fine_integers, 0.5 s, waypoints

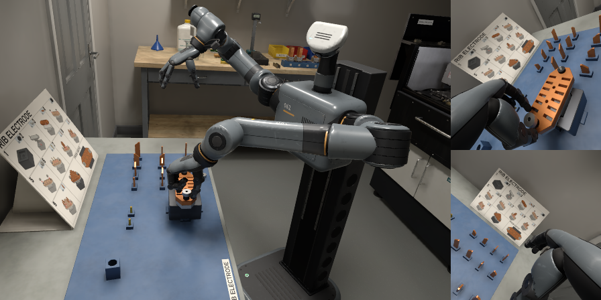R 453 -281 305, 0 0 -100, 95 -31 0, 96, tips 17 -13 122, 29 106 123, 6 107 125, -18 107 121. L 601 91 125, 0 2 -100, -63 78 1, 18, tips 17 -22 124, 26 -70 125, 6 -44 73, -13 -40 65. Base. Camera 938 779 650, -49 -74 -45, -85 51 9
45312,-28059,30502,25374,18514,21,9600,1686,-1271,12193,2906,10598,12349,560,10701,12461,-1797,10680,12108,60055,9124,12467,-10431,29602,256,1779,1684,-2240,12380,2557,-6954,12495,560,-4384,7320,-1312,-4010,6529,0,0,0

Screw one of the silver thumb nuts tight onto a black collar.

45314,-28077,30543,25364,18506,24,9600,1682,-1266,12195,2905,10593,12350,560,10697,12462,-1797,10676,12109,59790,9407,12478,-22477,21932,130,1791,1692,-2184,12386,2539,-6969,12494,560,-4403,7510,-1318,-4011,6644,-1,0,0
